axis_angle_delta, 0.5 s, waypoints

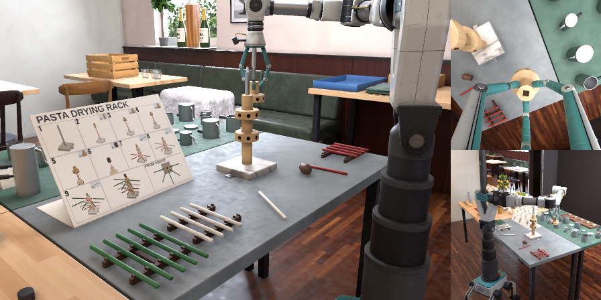R 497 -475 255, 1 -1 -100, 16 -99 1, 29, tips 0 -21 199, 18 11 199, -19 12 199. Base. Camera 172 1029 470, 27 -92 -29, -96 -28 -1

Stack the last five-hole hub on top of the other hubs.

position: -4.0 16.3 14.1; rotation: 0.01 0.03 1.00 28.7; gripper: 1.5; thumb: 0.0 1.5 -0.4; index: -2.2 -1.3 -0.8; middle: 2.2 -1.2 -0.8
base: 0.0 0.0 0.0
